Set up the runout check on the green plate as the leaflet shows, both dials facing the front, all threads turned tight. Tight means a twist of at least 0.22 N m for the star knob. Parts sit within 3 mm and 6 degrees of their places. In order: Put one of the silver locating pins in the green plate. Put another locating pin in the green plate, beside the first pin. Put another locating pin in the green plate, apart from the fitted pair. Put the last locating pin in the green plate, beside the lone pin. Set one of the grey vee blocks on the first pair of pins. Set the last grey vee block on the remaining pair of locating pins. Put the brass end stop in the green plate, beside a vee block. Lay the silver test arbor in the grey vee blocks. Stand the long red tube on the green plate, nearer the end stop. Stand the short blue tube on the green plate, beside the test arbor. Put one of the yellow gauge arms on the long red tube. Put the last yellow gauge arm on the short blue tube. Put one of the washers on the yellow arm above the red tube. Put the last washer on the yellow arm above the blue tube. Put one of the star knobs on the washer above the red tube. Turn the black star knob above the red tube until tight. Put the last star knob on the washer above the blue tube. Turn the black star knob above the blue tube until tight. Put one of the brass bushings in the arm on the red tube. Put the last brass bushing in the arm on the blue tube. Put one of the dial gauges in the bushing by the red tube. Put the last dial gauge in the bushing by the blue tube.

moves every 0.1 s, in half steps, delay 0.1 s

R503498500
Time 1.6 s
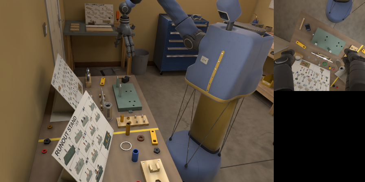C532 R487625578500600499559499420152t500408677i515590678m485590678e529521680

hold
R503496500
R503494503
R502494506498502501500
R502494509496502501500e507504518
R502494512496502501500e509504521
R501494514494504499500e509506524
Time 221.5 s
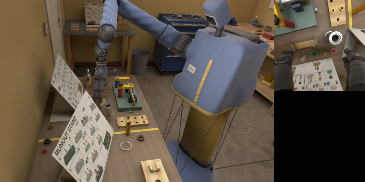C532 R459666512500600500494500400146t500416678i515584679m485584679e465555618

R489416483500496500500t500509499i500489500m500489500e531434488
R484406474500494500500t500507499i500489500m500490500e534430478
R477400468500494500500t500507499i500489499m500490499e529444472
R469392461501492502500t500506499i500490499m500490499e526450462
R460386453501488502500t500506500i500489500m500489500e526448449
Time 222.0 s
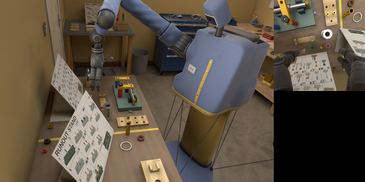C532 R453643505500600500499500400119t500427677i515568678m485568678e474538612

R447402435500482500500t500507500i500488500m500488500e521454424
R435430419500476500500t500508500i500487500m500488500e515466401
R424464405501472502500t500509500i500488500m500488500e506484380
R416488398501468502500t500509500i500488500m500488500e502498368
R412500396501466502500t500509500i500488500m500488500e503510359
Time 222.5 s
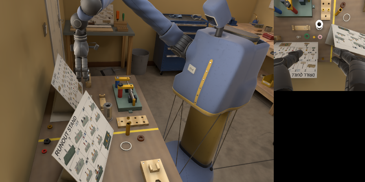C532 R435627483501600500523500403089t500438677i515550678m485551678e478530584

R413502398500466503500t500509500i500488500m500488500e507518356
R417500400500466503500t500509500i500488500m500488500e513526353
R421502405498468504500t500511500i500488500m500488500e516536351
R430534416498474504500t500512500i500495500m500495500e507554368
R442570431499478506500t500512500i500495500m500495500
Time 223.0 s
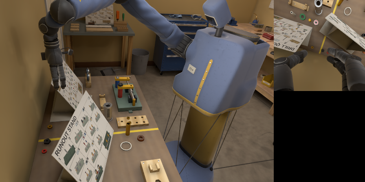C532 R412630457502600500550499413057t500454677i515533678m485534678e482537545

R456604451501484504500t500512500m500496500
R469626468500490503500t500502500i500498500m500498500
R477636475500494503500t500511498i500490498m500490498
R480634478498494504500t500505500i500499500m500499500
R483636475497494503500t500512497i500493498m500492498
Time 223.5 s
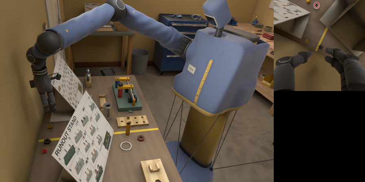C532 R403662447501600501559500419035t500468676i515526677m485527677e475558532

R483634475498494501500t500500501i500504501m500504501
R485622478e475612466
R489608483500496503500m500505501e477608475
R492588493
R497566497
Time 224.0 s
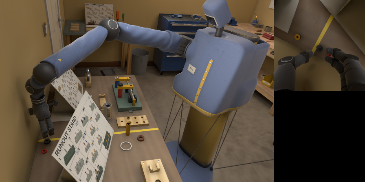C532 R398694442500600501562500421038t500469677i515529678m485530678e470581526

R502536499
R504512499498500501500
hold
hold
hold
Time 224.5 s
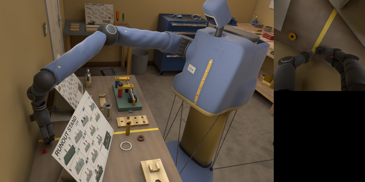C532 R398697441500600500562500421038t500469677i515529678m485530678e469584526

hold
hold
R503498500
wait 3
R503506503500498500500
R503514503500496500500
R503526503
R504532502e496548488
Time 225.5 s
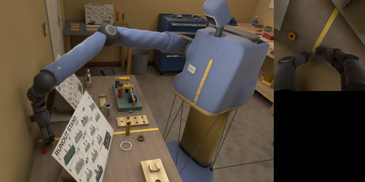C532 R398701442500600500563500423038t500469677i515530678m485530678e468587526

R504524502e497542490
R501510502e501526489
R503500500e504516486
Rt500504500i500496500m500496500e503520488
Rt500511500i500489500m500488500
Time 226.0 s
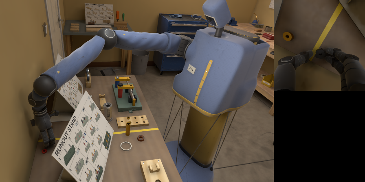C532 R398705442500600500563500422038t500469677i515529678m485530678e467591526

Rt500503499i500498499m500498499
Rt500506498i500495499m500496499
Rt500507497i500494498m500496498
Rm500495499
hold
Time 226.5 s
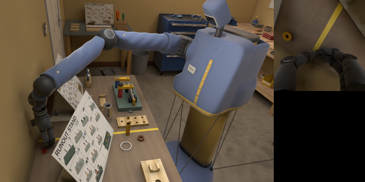C532 R398705442500600500563500422024t500476676i515523677m485523677e467591526

hold
hold
R504474502m500496499
R505446503
R510418510
R515402519
